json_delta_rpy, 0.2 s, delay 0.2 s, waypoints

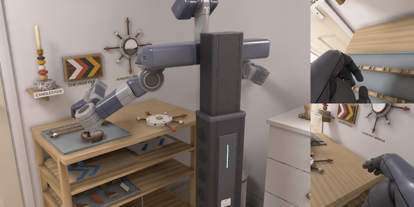R 545 -374 183, -7 59 -80, 64 64 42, 96, tips 15 -12 123, 21 106 124, 4 106 125, -13 107 122, -28 104 102. L 511 463 62, 11 6 -99, -57 -81 -12, 2, tips 18 -35 106, 18 -60 108, 6 -44 74, -10 -40 66, -22 -39 59. Base. Camera -1068 642 580, 90 -35 -27, -37 -93 -3

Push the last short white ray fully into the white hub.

{"right": {"position": {"x": 0.3, "y": -1.1, "z": -0.7}, "rotation": {"roll": 0.0, "pitch": 0.8, "yaw": -0.1}}, "left": {"position": {"x": -13.7, "y": 98.0, "z": -3.7}, "rotation": {"roll": 2.4, "pitch": 0.8, "yaw": 32.8}, "grip": 0.03, "thumb": {"thumb_x": 0.0, "thumb_y": -0.3, "thumb_z": 0.0}, "index": {"index_x": -0.4, "index_y": 0.3, "index_z": -0.2}, "middle": {"middle_x": -0.1, "middle_y": -0.2, "middle_z": 0.3}, "little": {"little_x": 0.3, "little_y": 0.0, "little_z": 0.1}}, "base": {"forward": 0.3, "left": 0.5, "turn_left": 0.0}}
